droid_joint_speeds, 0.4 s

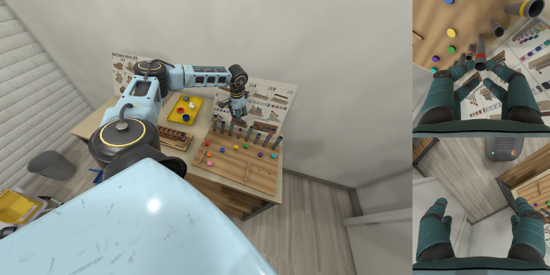R joints -12 123 35 120 127 -90 -46, 365 -263 406, 0 0 -100, 0 100 0, 112, tips 19 -66 131, 19 66 131, -19 66 131, -19 -66 131. L joints 79 66 -88 88 -96 70 98, 542 372 170, 20 -6 -98, 27 96 0, 16, tips 19 15 131, 19 -17 132, -19 -11 130, -19 11 130. Torso joints 730. Base. Head 52 53. Camera 98 59 663, 37 48 -80, 79 -61 0

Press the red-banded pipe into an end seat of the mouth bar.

[0.00, 0.00, 0.00, 0.00, 0.00, 0.00, 0.00, 0.00, 0.000, 0.000, 0.000, 0.000, 0.000, 0.000, 0.000, 0.000, 0.000, 0.000, 0.000, 0.000, 0.04, 0.02, 0.02, 0.03, 0.01, 0.06, 0.00, 1.00, 0.000, -0.038, -0.022, 0.000, 0.053, -0.040, 0.000, 0.048, -0.035, 0.000, -0.049, -0.035, 0.000, 0.000, 0.000, 0.000, 0.00, 0.00]
